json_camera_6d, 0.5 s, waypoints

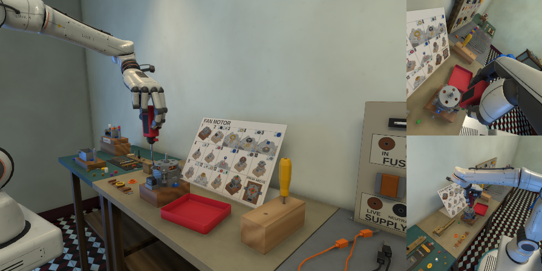R -181 -43 838, 2 99 15, 70 9 -71, 35, tips 16 38 176, 35 92 178, 9 96 178, -15 61 79, -32 60 72. Base. Camera 366, -1 -99 -17
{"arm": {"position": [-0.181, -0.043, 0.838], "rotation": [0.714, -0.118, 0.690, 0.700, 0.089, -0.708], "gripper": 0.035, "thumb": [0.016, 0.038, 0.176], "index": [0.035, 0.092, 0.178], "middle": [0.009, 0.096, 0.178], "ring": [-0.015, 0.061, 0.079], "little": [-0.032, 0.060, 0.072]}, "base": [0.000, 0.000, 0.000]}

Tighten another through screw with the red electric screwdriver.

{"arm": {"position": [-0.182, -0.042, 0.838], "rotation": [0.682, -0.111, 0.723, 0.731, 0.085, -0.677], "gripper": 0.020, "thumb": [0.034, 0.078, 0.162], "index": [0.031, 0.075, 0.172], "middle": [0.008, 0.075, 0.171], "ring": [-0.015, 0.062, 0.079], "little": [-0.031, 0.060, 0.073]}, "base": [0.000, 0.000, 0.000]}
